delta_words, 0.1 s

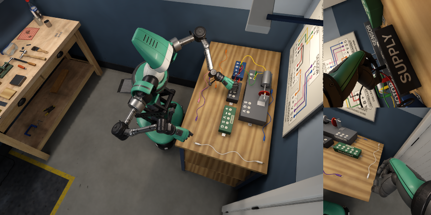R 16 1116 456, 12 94 33, 90 3 -43, 10, tips 18 29 107, 17 65 108, 6 44 74, -10 40 66, -22 39 59. L 445 1261 878, 91 37 17, -19 1 98, 3, tips 17 -34 106, 19 -59 107, 7 -43 69, -10 -41 63, -21 -39 57. Base. Camera 1347, -10 86 50, 99 11 0

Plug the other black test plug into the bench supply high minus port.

R right 0 close 1t500500501i500500500m500500500r500500499l501500500 L left 1 up 1 near 1 tipaway 0 open 3t500501500i499497500m500500505r500501503l501500502 B500500500
